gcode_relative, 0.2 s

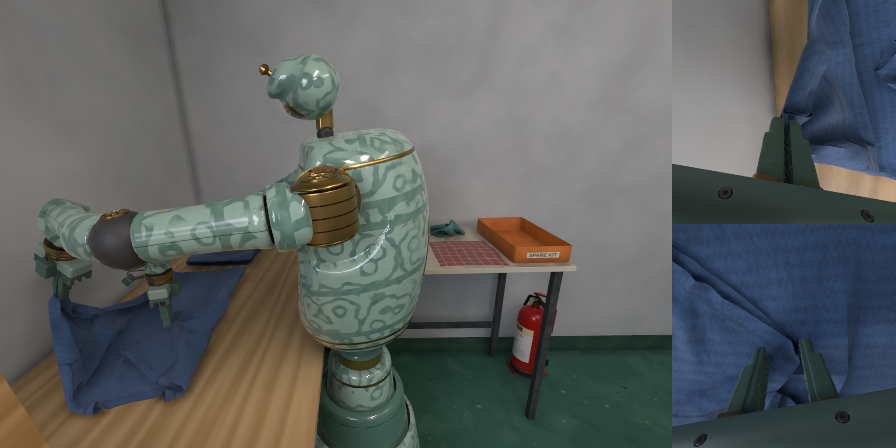R 551 -64 828, 1 3 -100, 32 -95 -2, 30. L 700 72 1000, 44 -12 -89, -84 30 -46, 4. Base. Camera 34 728 1357, 2 -95 -31, -100 -1 -4

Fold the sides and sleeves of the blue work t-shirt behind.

T1 G91 G1 X1.6 Y-5.3 Z6.8
T2 G91 G1 X0.0 Y0.0 Z0.0 A0.0 B0.0 C0.0 S5.0
